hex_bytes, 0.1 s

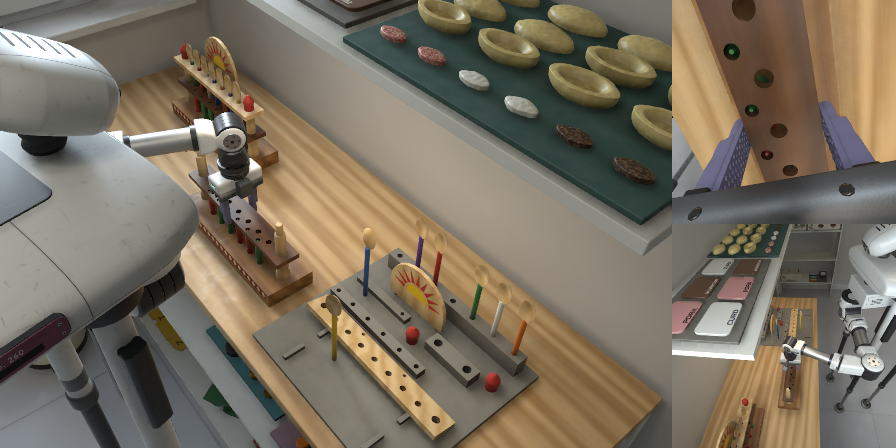R -217 990 1080, -1 100 -1, 79 1 62, 60. Base. Camera 1101, 0 69 72, 100 0 0

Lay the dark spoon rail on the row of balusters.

8008008008008008005FC800800800
